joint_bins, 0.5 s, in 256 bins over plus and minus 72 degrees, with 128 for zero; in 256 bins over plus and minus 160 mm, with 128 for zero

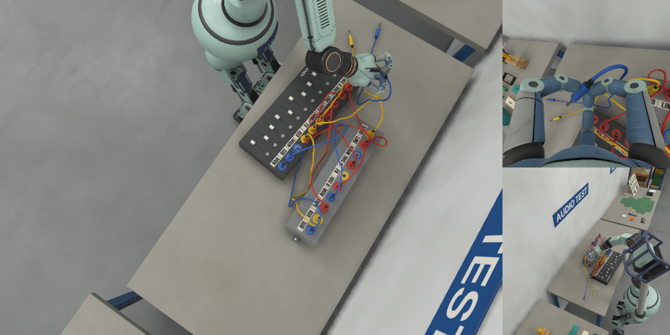R joints 30 9 120 81 55 21, 497 -64 1112, 65 52 -55, -2 -72 -69, 8, tips 0 -17 132, 9 7 129, -3 6 130. Torso joints 277. Base. Camera 433 -694 2143, -11 17 -98, 84 54 0

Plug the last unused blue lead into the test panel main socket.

142 148 120 171 139 39 0 128 128 128 128 128 128 127 128 129 128 128 128 128
